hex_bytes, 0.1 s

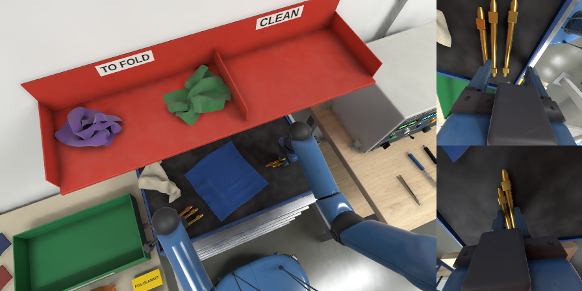R 247 976 415, -1 100 0, -40 0 92, 22. L -162 959 133, 0 100 0, 53 0 -85, 72. Base. Camera 991, -2 90 44, 100 2 0

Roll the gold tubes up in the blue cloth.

800800800800800800FF28517A47FD7FF7FF7DF3CE800800800
